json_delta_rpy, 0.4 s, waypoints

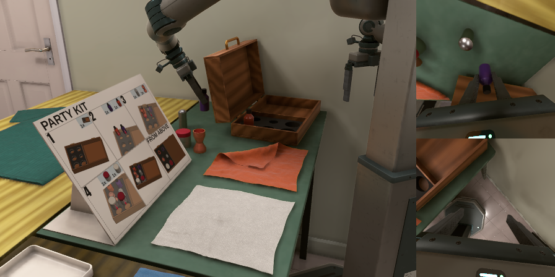R 372 -239 130, 0 0 -100, 0 -100 0, 128. L 635 308 110, -12 -48 -87, 97 -26 0, 37. Base. Camera -759 732 558, 88 -28 -39, -31 -95 -3

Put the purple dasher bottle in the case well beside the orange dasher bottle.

{"right": {"position": {"x": -0.1, "y": 0.3, "z": 0.0}, "rotation": {"roll": 0.0, "pitch": -0.1, "yaw": 0.0}}, "left": {"position": {"x": -133.9, "y": 77.8, "z": 81.6}, "rotation": {"roll": -0.5, "pitch": 0.4, "yaw": -27.7}, "grip": 0.20}}
